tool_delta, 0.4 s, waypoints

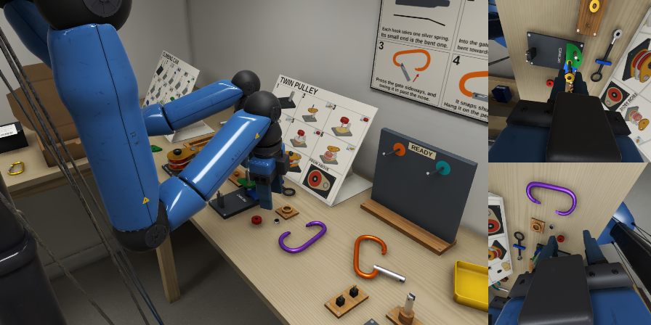R 43 504 726, 8 99 7, -44 10 -89, 51. L -9 525 933, 0 100 0, 83 0 56, 19. Base. Camera 652, -2 49 87, 100 4 0

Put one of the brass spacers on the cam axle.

R500500500 L500500532500500500491 B500500500
